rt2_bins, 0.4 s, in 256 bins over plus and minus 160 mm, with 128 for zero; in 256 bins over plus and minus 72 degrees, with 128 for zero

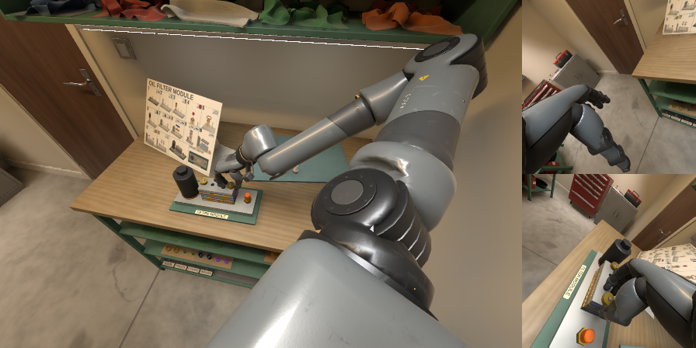R 451 -294 117, -1 0 -100, 92 39 -1, 29, tips 17 24 123, 26 70 125, 6 69 125, -13 40 67. L 542 273 254, 0 0 -100, -100 0 0, 96, tips 17 13 122, 29 -106 123, 6 -107 125, -18 -107 121. Base. Head -48 48. Camera 103 -59 625, 45 -50 -74, -74 -67 0

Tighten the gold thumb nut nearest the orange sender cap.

0 128 127 128 128 127 164 178 128 128 128 128 128 128 128 128 128 128 128 128 128 128 128 128 128 128 0 128 128 128 128 128 128 128 128 128 128 128 128 128 128 128 128 128
